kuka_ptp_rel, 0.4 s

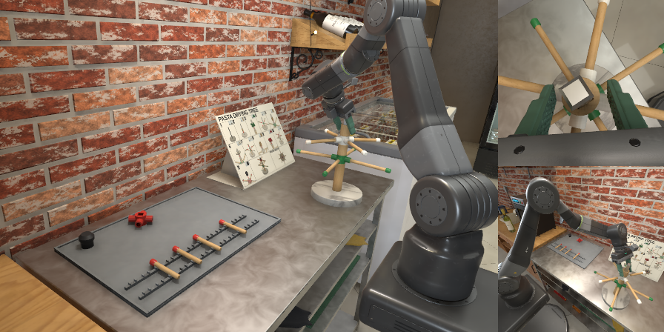R joints 32 43 74 -37 63 98, 468 -462 267, -21 -50 -84, -92 39 0, 52. Torso joints 539. Base. Camera 18 759 577, 54 -76 -35, -81 -59 5

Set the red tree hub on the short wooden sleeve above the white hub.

PTP_REL {A1 -1.80, A2 -1.83, A3 -0.48, A4 0.80, A5 2.81, A6 -0.07}
